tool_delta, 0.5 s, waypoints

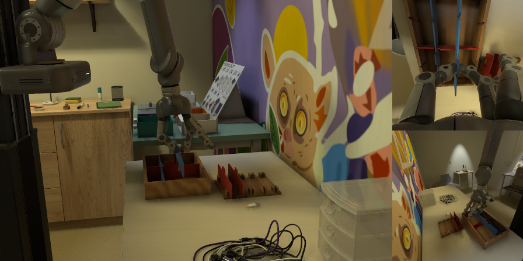R -65 354 1231, 9 99 7, 98 -10 15, 0, tips 0 -11 175, 30 99 175, 0 9 177, -30 104 173. Camera 482, -1 24 97, 100 2 0

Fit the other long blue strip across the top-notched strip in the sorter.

R501500510t500525487i500500500m500463476r500505496
